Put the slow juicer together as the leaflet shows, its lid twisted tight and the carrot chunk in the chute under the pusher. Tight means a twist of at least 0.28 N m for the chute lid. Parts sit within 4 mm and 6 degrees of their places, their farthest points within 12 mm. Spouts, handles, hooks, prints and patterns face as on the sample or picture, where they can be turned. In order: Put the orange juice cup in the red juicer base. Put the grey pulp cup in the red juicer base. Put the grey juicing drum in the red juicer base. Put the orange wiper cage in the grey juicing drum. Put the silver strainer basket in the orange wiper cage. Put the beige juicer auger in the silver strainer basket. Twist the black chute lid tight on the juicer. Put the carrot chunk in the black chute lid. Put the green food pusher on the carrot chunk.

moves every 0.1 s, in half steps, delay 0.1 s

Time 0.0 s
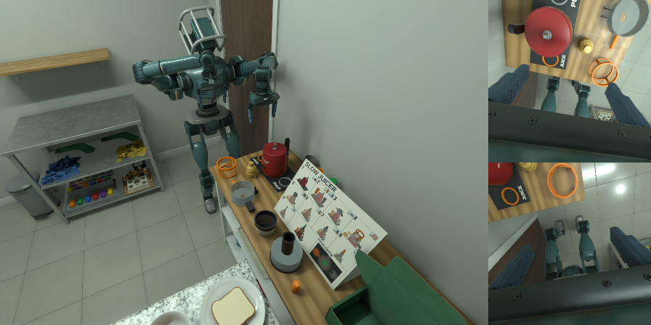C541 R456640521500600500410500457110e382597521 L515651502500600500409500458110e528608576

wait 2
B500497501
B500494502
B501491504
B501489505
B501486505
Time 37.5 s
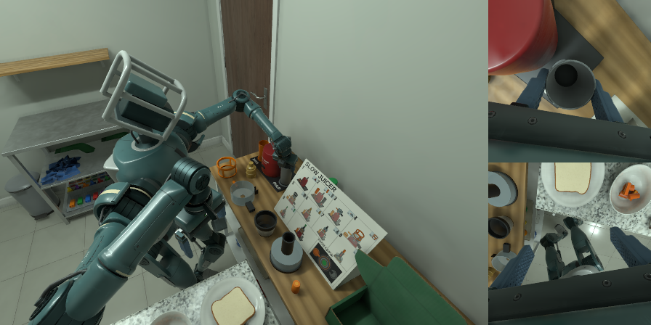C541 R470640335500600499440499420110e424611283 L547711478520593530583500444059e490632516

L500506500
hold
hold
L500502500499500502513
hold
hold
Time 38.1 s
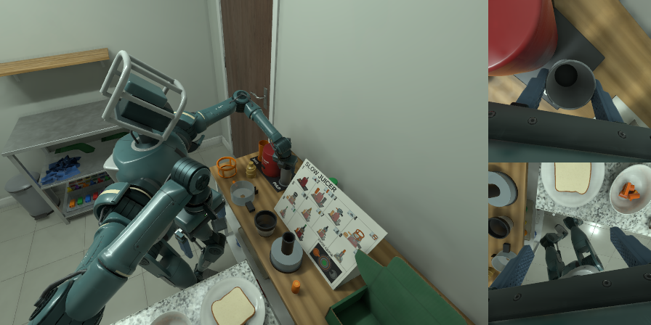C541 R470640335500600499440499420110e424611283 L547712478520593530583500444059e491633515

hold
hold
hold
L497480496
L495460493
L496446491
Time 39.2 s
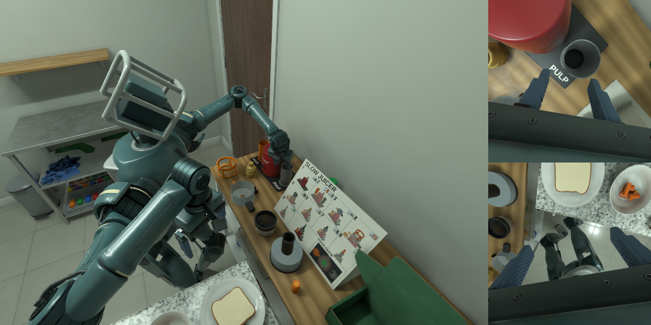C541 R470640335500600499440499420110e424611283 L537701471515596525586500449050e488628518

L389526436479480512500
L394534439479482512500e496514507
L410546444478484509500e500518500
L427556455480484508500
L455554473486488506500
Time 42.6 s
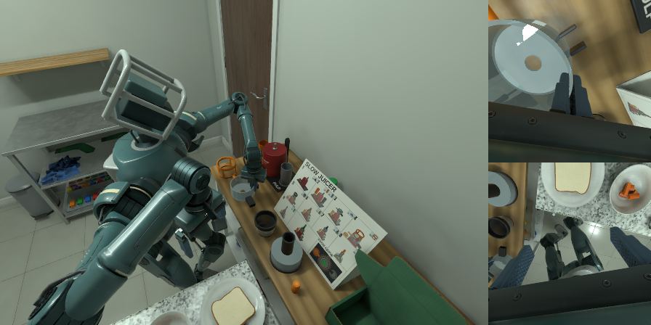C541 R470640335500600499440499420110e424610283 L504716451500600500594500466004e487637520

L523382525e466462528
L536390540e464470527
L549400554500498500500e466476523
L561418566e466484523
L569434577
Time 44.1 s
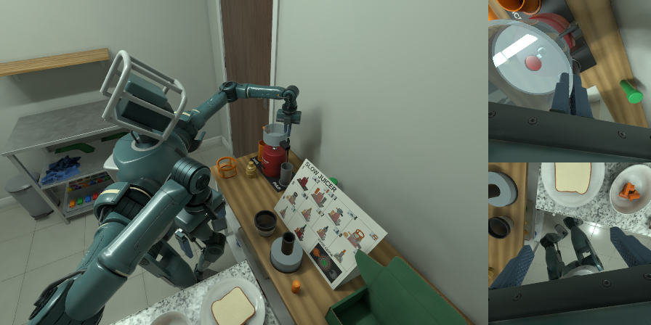C541 R470639335500600499440499420110e424611283 L547674500500600499595500470004e477626527

hold
hold
L499512497
L499524497
L498528499
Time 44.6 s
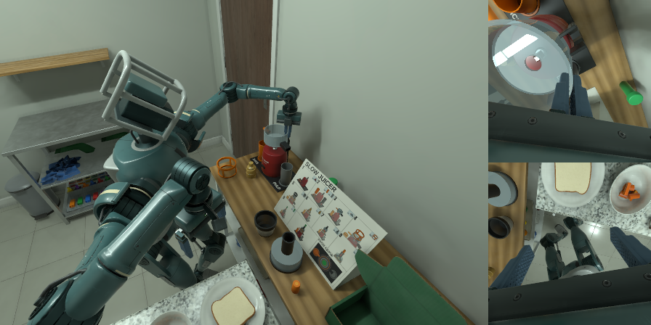C541 R470639335500600499440499420110e424611283 L548676499500600499595500470004e477626527

L500528500500498500500
L500528500
L498526499
L498526499
L500526500
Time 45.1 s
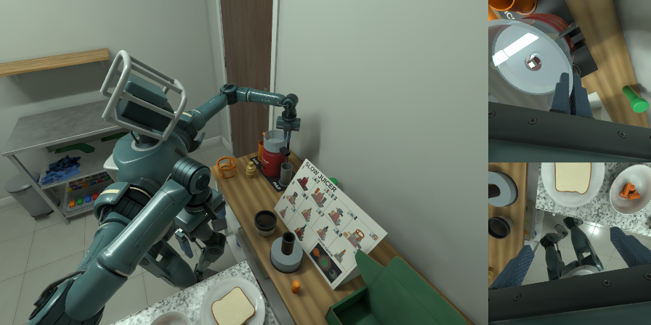C541 R470639335500600499440499420110e424611283 L548684499500600499596499470004e477629528

L500522500502500501500
L500514500
L500506500
hold
hold
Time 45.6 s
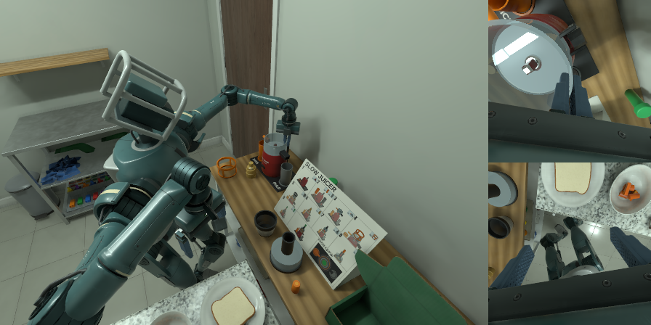C541 R470639335500600499440499420110e424611283 L548688499501600500596500470004e477630528

hold
hold
L498498499
hold
hold
L499498502500500500514
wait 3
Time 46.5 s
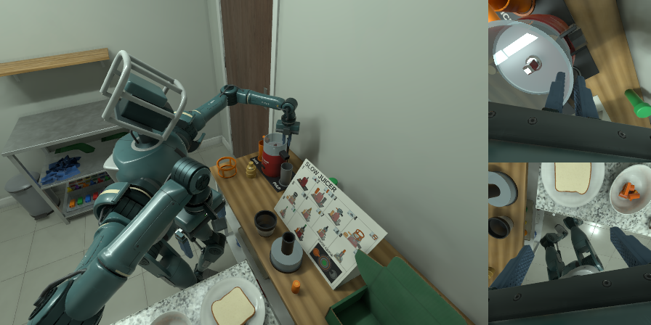C541 R470639335500600499440499420110e424611283 L548688500501600500596499470018e477630528

hold
hold
L498482499
L498460499
L500444500
L493438501500500500514
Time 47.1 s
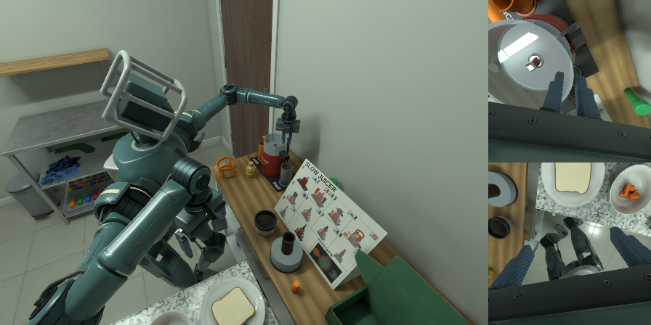C541 R470639335500600499440499420110e424611283 L547684500501600500596500470018e477629528

L454446502500496500500
L411458505500492500500
L386478508500492500500
L378498507499492502500
L377512506499492502500
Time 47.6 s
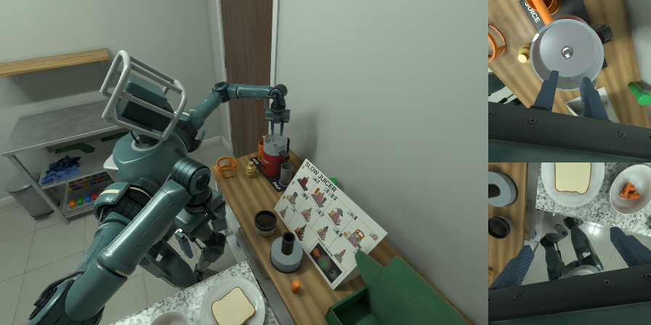C541 R470639335500600499440499420110e424611283 L531671501501600500597499475032e465630536

L377518506499492502500
L377528506499492502500
L381540506499492502500e397562514
L394560506499492502500e397564505
L409580504499492502500e394550497
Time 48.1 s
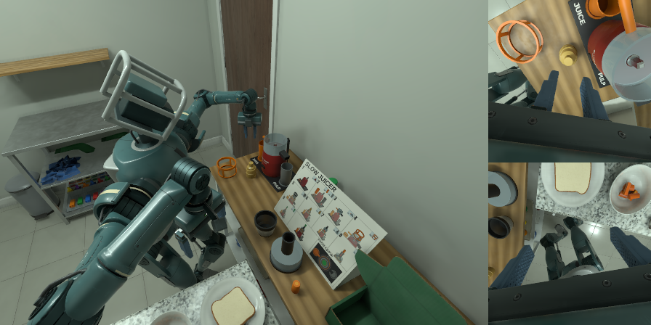C541 R470639335500600499440499420110e424611283 L498677503501600500598499482032e438644544

L427600504501490503500e404528490
L447608503501492503500
L468604502499492502500
L482594500
L491572500500496500500e492502498
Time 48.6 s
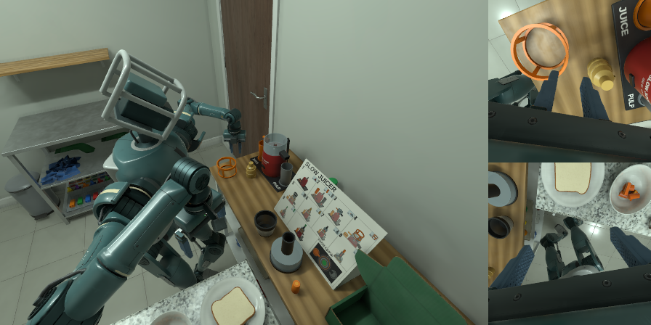C541 R470639335500600499440500420110e424610283 L481704504500600500599500490032e416651542

L497548501500496500500e500504500
L500522500
hold
hold
hold
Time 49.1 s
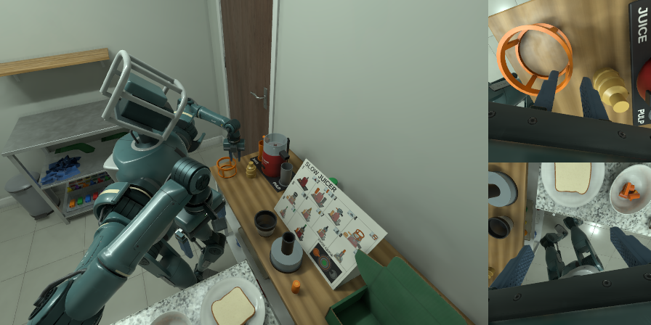C541 R470639335500600499440499420110e424611283 L480715504500600500600500492032e415651542

L502516501
L503530499500502500500
L501534498
L500528500e515480505
L500516500
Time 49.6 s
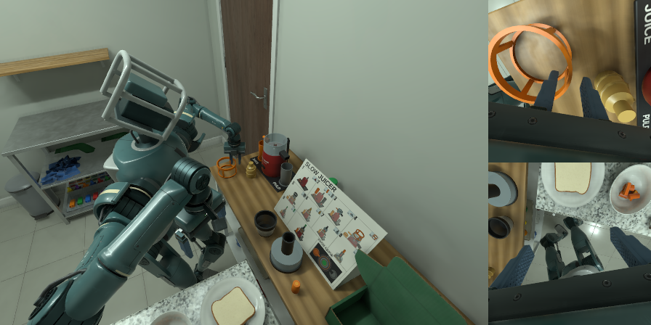C541 R470639335500600499440499420110e424611283 L480721504500600500600500492032e417650542

L500506500
hold
L499500502500500500468
hold
hold
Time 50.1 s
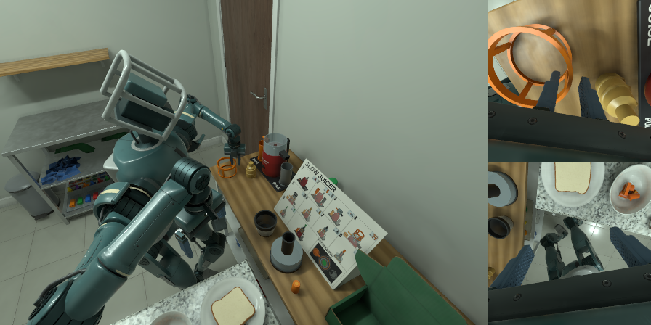C541 R470639335500600499440499420110e424611283 L480722504500600500600500491024e419648543

hold
hold
hold
hold
hold
L501478498
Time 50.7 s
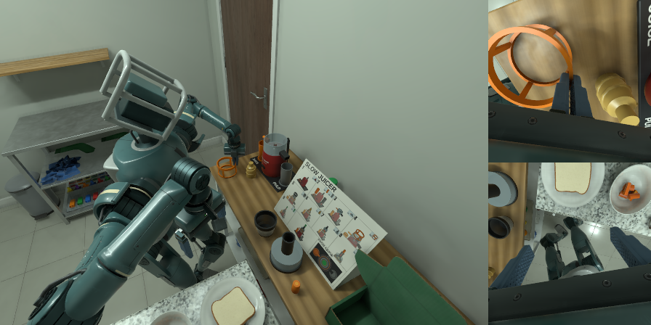C541 R470639335500600499440499420110e424611283 L480722504500600500600500491004e419648543

L501452498
L504420497
L508398493e498510499
L518386482500498500500e528510503
L530384470e563496509
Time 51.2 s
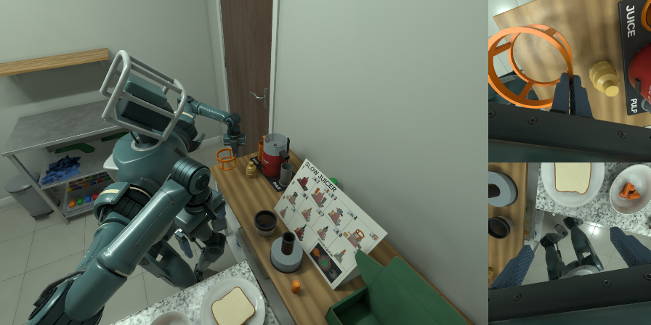C541 R470640335500600499440499420110e424611283 L482703503500600500600500492004e416649542

L546398452e602472510
L563416435e630454504
L579428430e640444492
L588432434499498502500
L595432449
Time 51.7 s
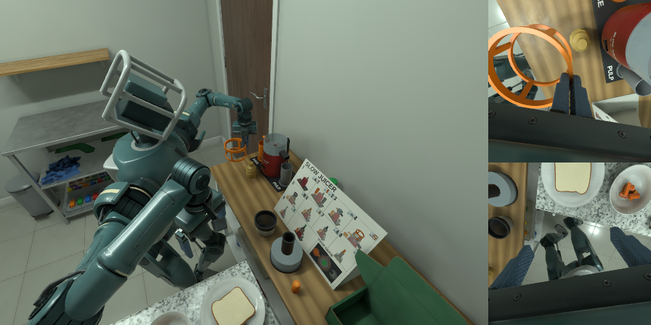C541 R470640335500600499440499420110e424611283 L497679488500600500600500493004e444640543

L599430467
L600430492499500497500
L602430515
L599430538
L592436557501498498500
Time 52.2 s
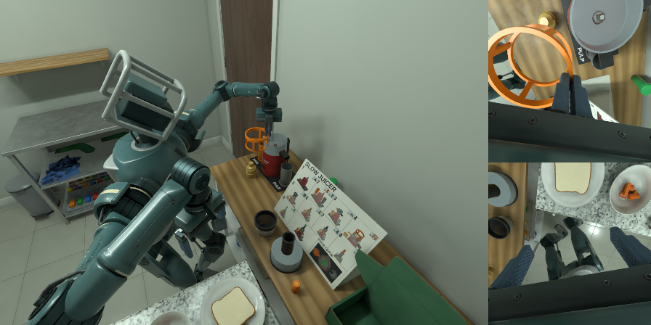C541 R470639335500600499440499420110e424611283 L524659484499600499600501493004e469627533

L589448573
L583468581e526478475
L562516569e515496487
L540558549e507514499
L520568528
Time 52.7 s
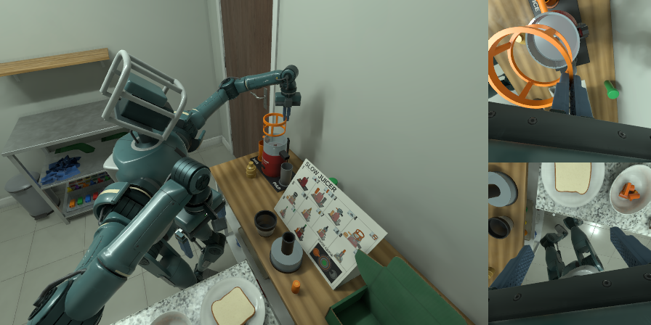C541 R470639335500600499440500420110e424610283 L545653501500600499600500494004e478622526

L508548511
L501524503
L497508501500498500500
hold
L500500500
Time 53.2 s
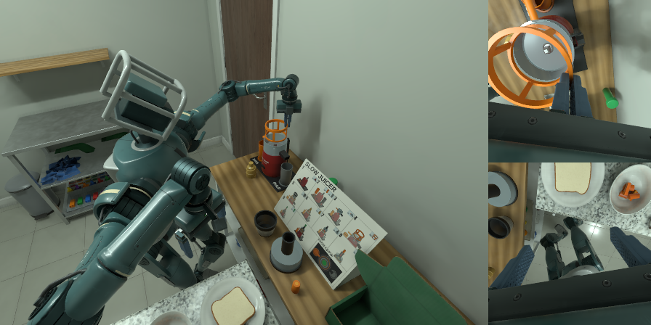C541 R470639335500600499440499420110e424611283 L547662503500600499600500495004e477625527

L501502498
L501514498
L498526499501502498500
L497530501
L500530500
L500530500
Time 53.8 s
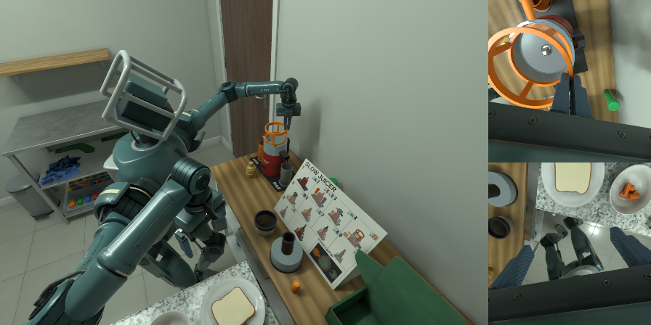C541 R470639335500600499440499420110e424611283 L547667503501600500600499494004e476627528

L500530500
L500530500
L500528500
L500528500
L500528500
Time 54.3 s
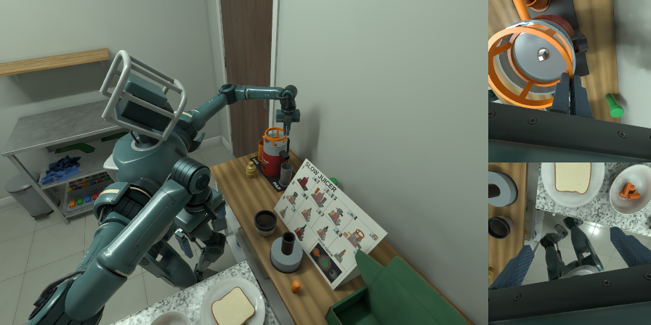C541 R470639335500600499440499420110e424611283 L547675503501600500600499494004e476630529

L500524500
L500516500
L498508499
hold
hold
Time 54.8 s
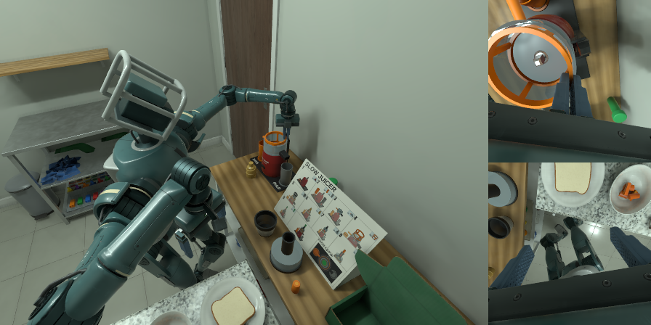C541 R470639335500600499440499420110e424611283 L547680503501600500600499494004e475631529

hold
L500500500500500500514
hold
hold
hold
hold
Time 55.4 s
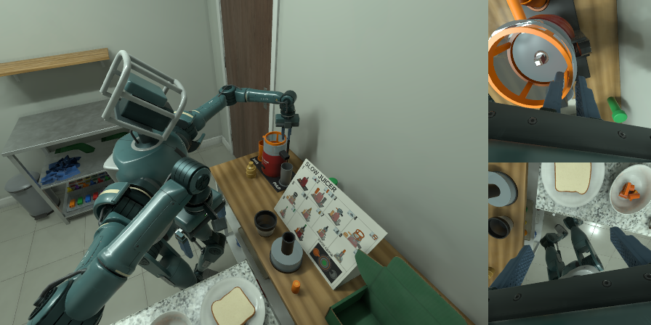C541 R470639335500600499440499420110e424611283 L547680503501600500600499494018e475631529

hold
L500480500
L499460497500500500540
L486446479500500500540
L467446454500500500540
L448478429500500500540e487490507
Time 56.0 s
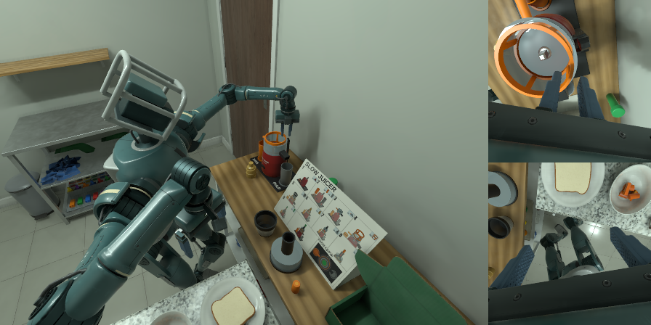C541 R470639335500600499440499420110e424611283 L545673501501600500600499494029e475630529

L436516413500500500540e490498506
L435540405499500502540e496504503
L439546403499500502540
L442546400499500502540
L447546396499500502536
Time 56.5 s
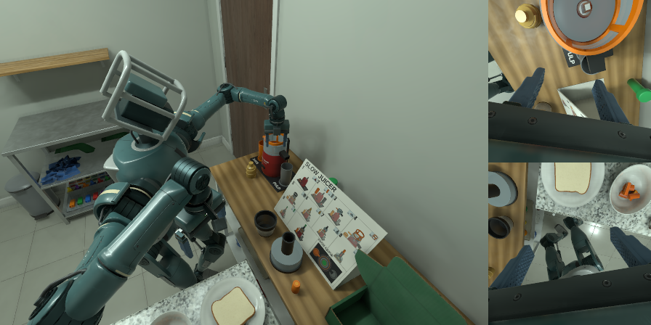C541 R470639335500600499440499420110e424611283 L530676478501600500600499494074e474629530

L455548393
L462548392e556496450
L467546390e562494437
L473546388
L482546388499500502500
